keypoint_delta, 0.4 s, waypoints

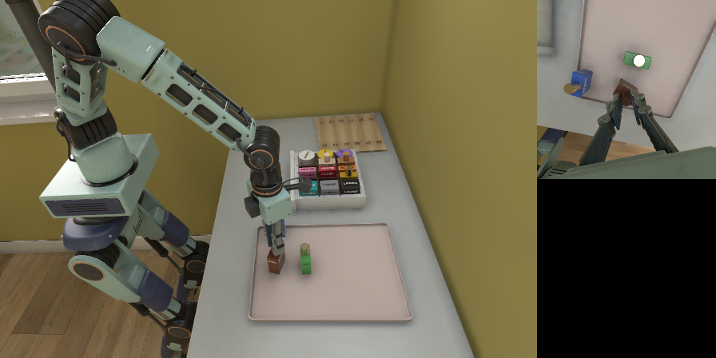R -51 673 544, 0 100 0, 46 0 -89, 19. Base. Camera 1589, -6 65 76, 100 10 0

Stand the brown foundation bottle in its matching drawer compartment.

R511429534509499498492499501 B501500500
